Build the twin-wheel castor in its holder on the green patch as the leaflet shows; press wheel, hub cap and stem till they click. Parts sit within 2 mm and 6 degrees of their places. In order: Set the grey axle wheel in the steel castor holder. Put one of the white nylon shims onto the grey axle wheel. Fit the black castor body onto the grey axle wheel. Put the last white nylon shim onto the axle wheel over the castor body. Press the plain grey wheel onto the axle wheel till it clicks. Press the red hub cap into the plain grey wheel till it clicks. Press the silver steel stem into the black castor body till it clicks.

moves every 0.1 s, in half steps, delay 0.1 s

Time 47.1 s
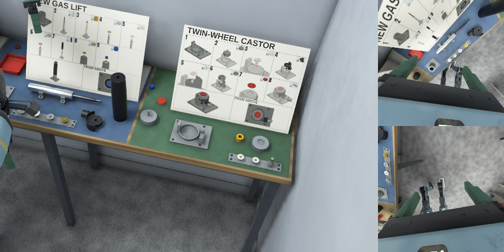C551 R409726409501600499533499406110e413696336 L401717524500600499533499406110e335692552

hold
B500499501
B501497504
B502494508
B503491513
B504488517
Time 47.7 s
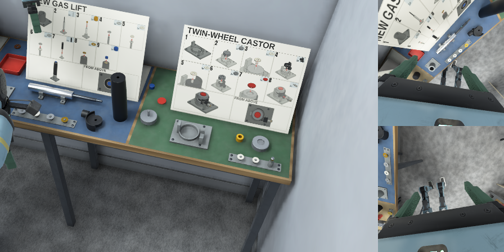C551 R410726409501600499535499406110e416696337 L400717524500600499535499406110e333692551

B505485521
B507482524
B508479528
B508477531
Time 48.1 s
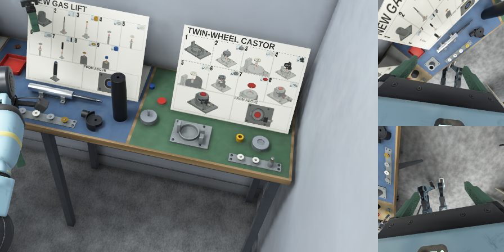C551 R415726411501600499541499409110e427696339 L398717524500600499541499409110e329692546

B509475535
B510473538
B511471541
B511469543
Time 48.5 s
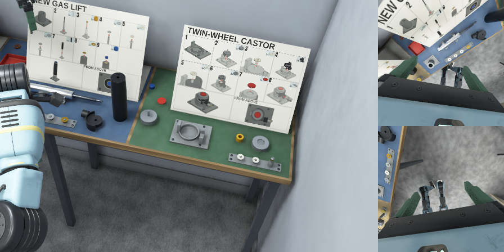C551 R424726414501600500551499414110e444696344 L393717525500600499551499414110e323692539

B512467545
B513465548
B514464549
B514463551
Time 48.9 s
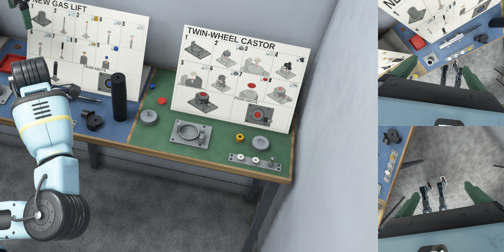C551 R434726420501600500563499422110e464696353 L388717525500600500563499422110e316692529

B514463552
B514462553
B515462553
B515462553
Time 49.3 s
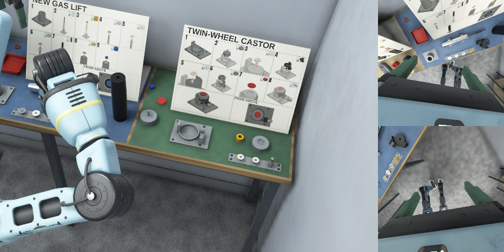C551 R443726426501600500573499432110e479696363 L383717525501600500573499432110e311692519

B515462553
B514462553
B514463552
B514464550
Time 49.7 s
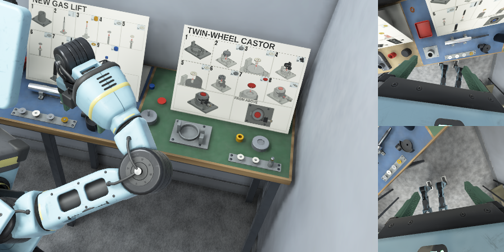C551 R453726437501600500584499446110e503696384 L376717523501600500584499446110e306692503

B513464549
B513466547
B512467545
B511469543
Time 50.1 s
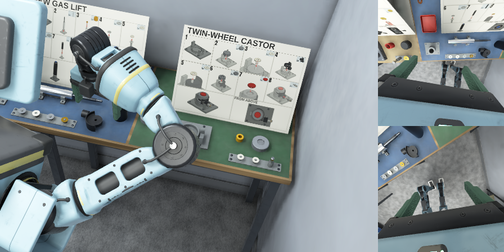C551 R460726447501600500591499459110e517696402 L371717520501600500591499459110e305692491

B511471541
B510473538
B509475534
B508477531
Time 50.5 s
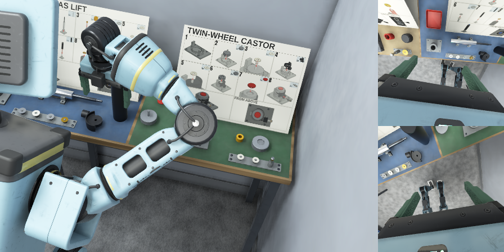C551 R464726456501600500596499471110e526696417 L367717518501600500596499471110e305692481

B507480528
B506483524
B505486520
B504488516
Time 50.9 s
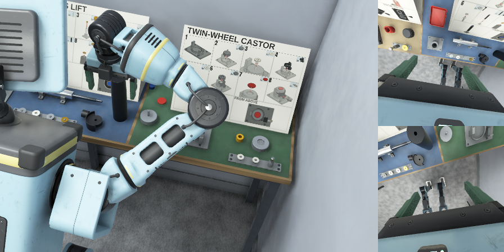C551 R466726462501600500597499478110e530696426 L365717516501600500597499478110e306692476

B503491512
B502494508
hold
hold
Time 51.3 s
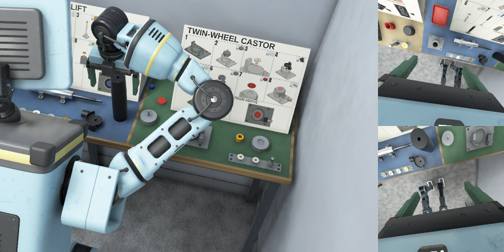C551 R467726465501600500598499482110e532696431 L364717515501600500598499482110e306692472

hold
hold
hold
R505492505500502500500
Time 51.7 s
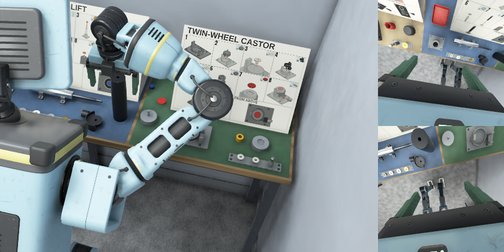C551 R467726465501600500598499482110e532696431 L364717515501600500598499482110e306692472

R510486514500508500460
R526488532500516500460
R539498550500524500460
R549510563500530500460
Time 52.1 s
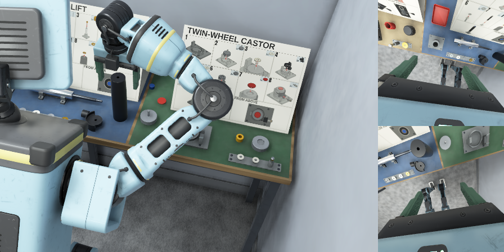C551 R472724471500600500596500471077e532697431 L364717515501600500598499482110e306692472

R552522569500534500460e505514503
R551540567500534500463e507518503
R548558561502530500500e509528507
R541576552502526500500e511532506
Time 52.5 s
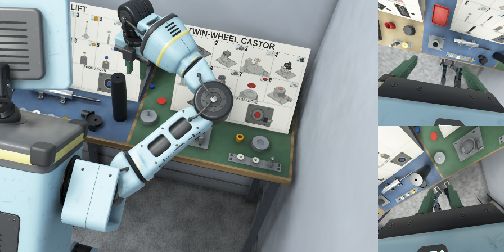C551 R483732486500600500586500448026e534701433 L364717515501600500598499482110e306692472

R533586543500522500500
R525594530500516500500
R518598523502512498500
R513598516502508498500
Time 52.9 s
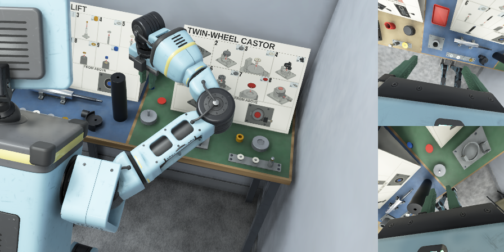C551 R489752493500600500578500437026e536710434 L364717515501600500598499482110e306692472

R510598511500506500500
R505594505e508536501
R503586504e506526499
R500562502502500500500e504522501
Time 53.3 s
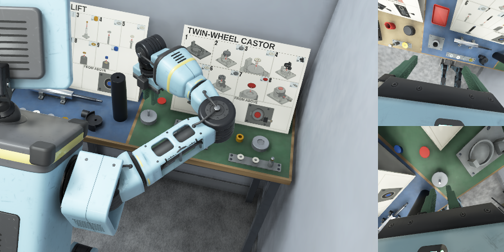C551 R490772495500600500576500435026e538718435 L364717515501600500598499482110e306692472

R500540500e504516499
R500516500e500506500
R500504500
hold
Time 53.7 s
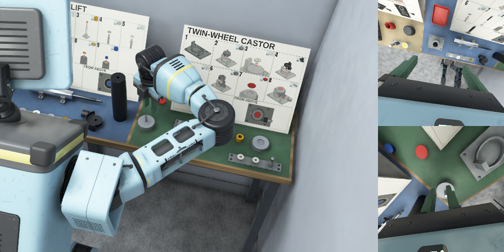C551 R490778495500600500576500435026e538720435 L364717515501600500598499482110e306692472

hold
hold
R496498488
R492498475
R487498456
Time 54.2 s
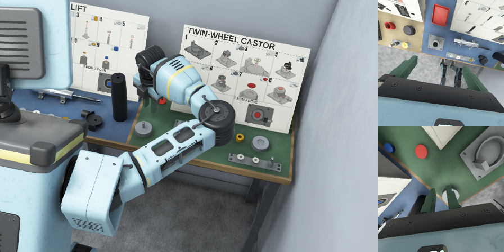C551 R489778494500600500576500435026e539720433 L364717515501600500598499482110e306692472

R481498444
R484498452
R489498467
R495500483
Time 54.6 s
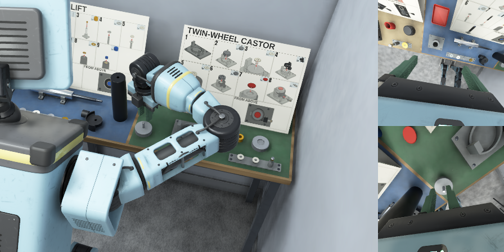C551 R486777484500600501576500435026e541721430 L364717515501600500598499482110e306692472

hold
hold
hold
hold
R500510500
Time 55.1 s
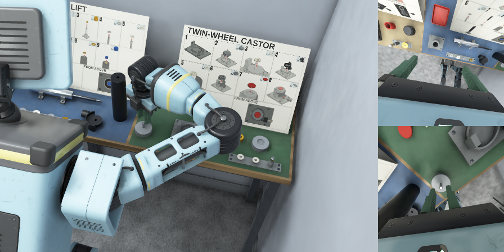C551 R486777482500600500576500435026e542721429 L364717515501600500598499482110e306692472

R500520500
R500530500
R500534500498500500500
R502530500
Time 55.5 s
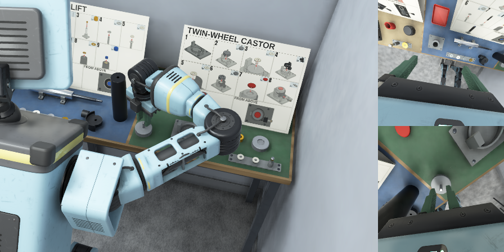C551 R486781482500600500576500435026e542722429 L364717515501600500598499482110e306692472

R500518502
R500510500
hold
hold
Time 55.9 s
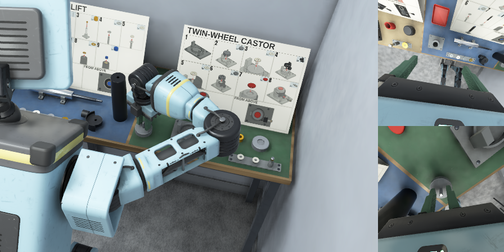C551 R486786482500600499576499435026e542725429 L364717515501600500598499482110e306692472

R500498500500500500474
Re502492498
hold
hold
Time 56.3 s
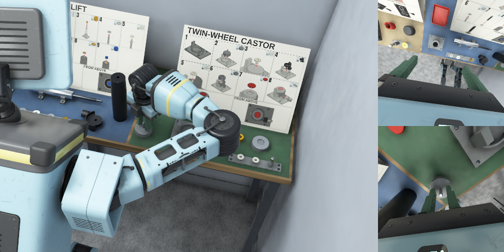C551 R486786482500600499576500435026e542724429 L364717515501600500598499482110e306692472

hold
hold
hold
hold
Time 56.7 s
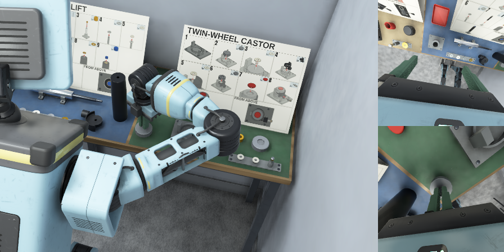C551 R486786482500600499576500435007e542724429 L364717515501600500598499482110e306692472

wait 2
R500490502
R502476502
R518460499500504500500
R538450500500508500500
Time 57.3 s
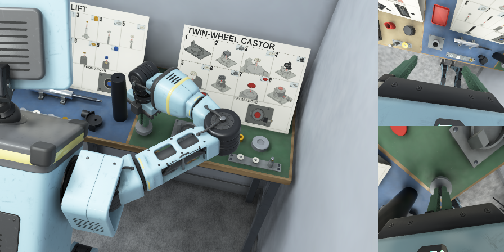C551 R487781482500600499575499434007e542722428 L364717515501600500598499482110e306692472

R567450499500514500500
R591458499500518500500
R603464497500520500500e523494444
R603470499500520500500e520496448
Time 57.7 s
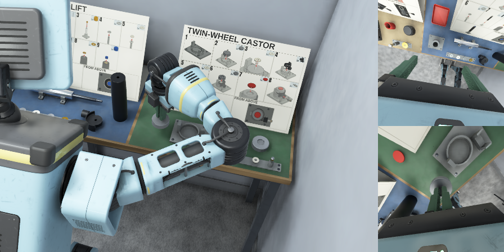C551 R503772482499600499568500427007e546721420 L364717515501600500598499482110e306692472

R599482498500520500500e515504457
R589494498500518500500e512506464
R559510499500512498500
R528520499
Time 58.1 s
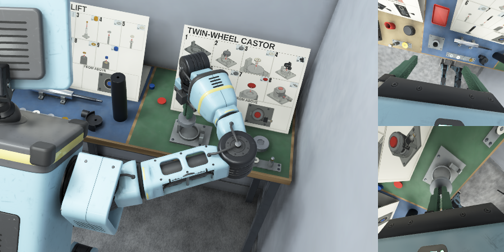C551 R523769482499600500557500418007e550721410 L364717515501600500598499482110e306692472

R508518501
hold
R500500500
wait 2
R498510502
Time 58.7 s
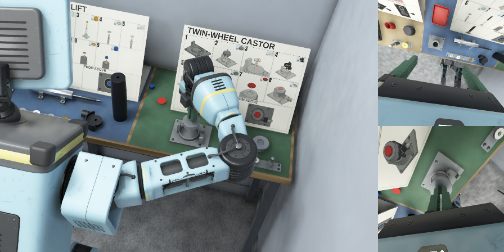C551 R525772482500600499556500417007e550722409 L364717515501600500598499482110e306692472

R499522504502500500500
R500534502
R500542500
R496538501
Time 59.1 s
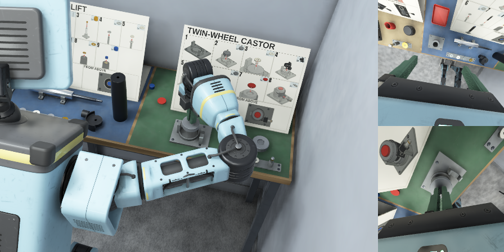C551 R525777482500600500556500417007e551724409 L364717515501600500598499482110e306692472

R494526501
R496518501
R500514498
R500508498
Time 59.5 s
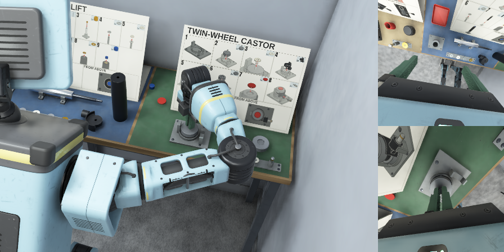C551 R524783483500600500556500417007e551726409 L364717515501600500598499482110e306692472

hold
R500500500
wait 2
R500500500500500498514
hold
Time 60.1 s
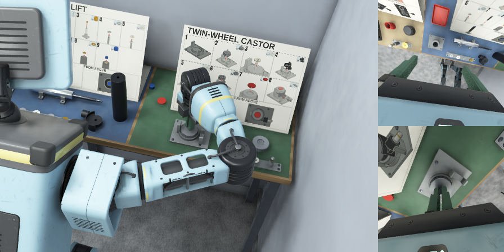C551 R524784482500600500556500417009e550726410 L364717515501600500598499482110e306692472

hold
hold
R500492500
R500478500
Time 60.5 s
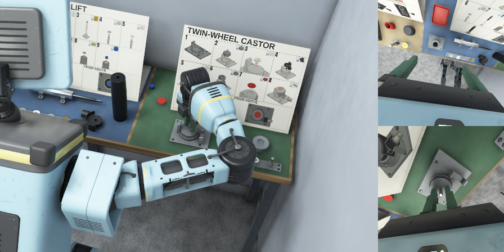C551 R524784482500600500556500417021e550726410 L364717515501600500598499482110e306692472

R506460499500502502500
R513440494
R535440480500506500508
R567460463500512500500
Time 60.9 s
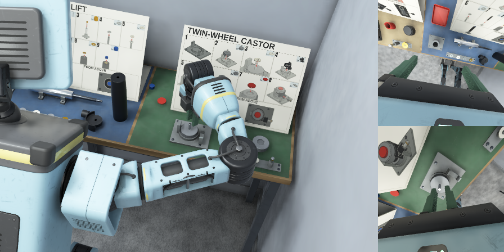C551 R526773481500600501555501417022e551724408 L364717515501600500598499482110e306692472

R587486451500516500500
R593504446498518500500
R593514446498518500500
R595518446500516498500
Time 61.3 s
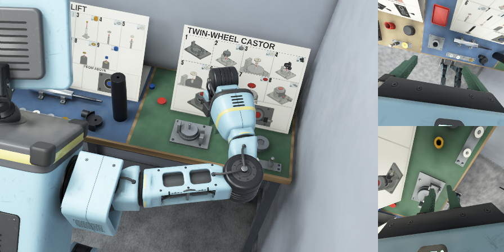C551 R547771469499600500543500410029e553727393 L364717515501600500598499482110e306692472

R589522449500516498500
R581530452500514500500
R561536466500510500500
R535534480500506498500
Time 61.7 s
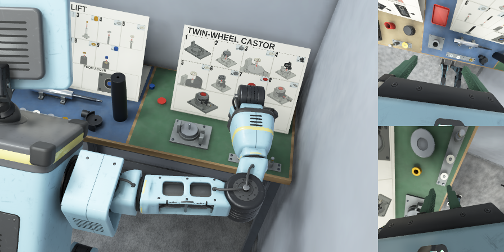C551 R565778460499600500534501406029e554729383 L364717515501600500598499482110e306692472

R513524494
R502512498
hold
hold
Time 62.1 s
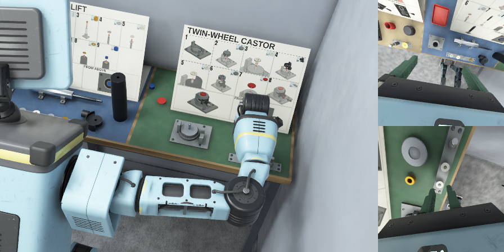C551 R566781459500600500533500405029e554730382 L364717515501600500598499482110e306692472

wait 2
R501508504
R501518508
R501528506
R502534502502500498500
